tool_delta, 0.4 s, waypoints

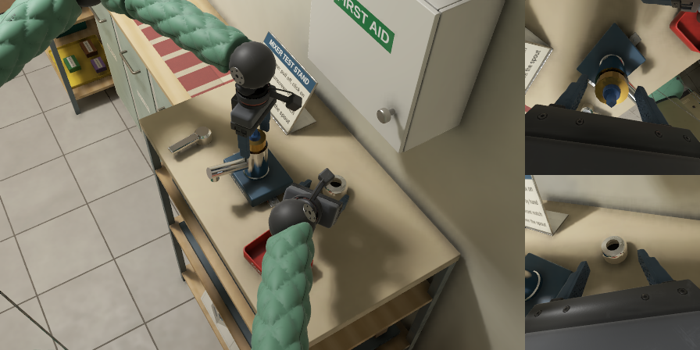R 124 1029 745, 39 56 73, 88 0 -47, 79. L -29 948 831, 0 100 -1, -48 -1 -88, 76. Base. Camera 1090, -1 79 61, 100 1 0

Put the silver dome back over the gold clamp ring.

R500500500 L500500500500501397500 B500500500
